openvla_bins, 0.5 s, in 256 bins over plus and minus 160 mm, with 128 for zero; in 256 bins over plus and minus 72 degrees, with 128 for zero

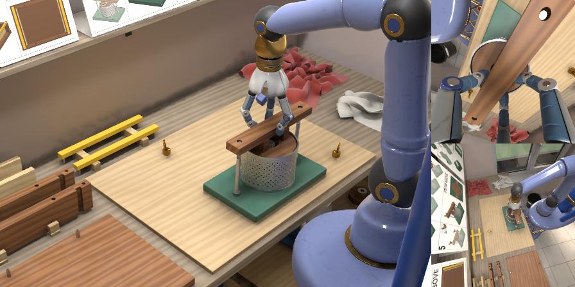R 120 -46 1568, 1 83 55, -72 -38 58, 43, tips 0 -36 147, 21 15 145, -22 15 144. Base. Camera 1020, 3 -83 -56

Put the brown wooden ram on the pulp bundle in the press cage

127 136 133 128 128 128 50 128 128 128 129 128 128 127 128 129 128 128 128
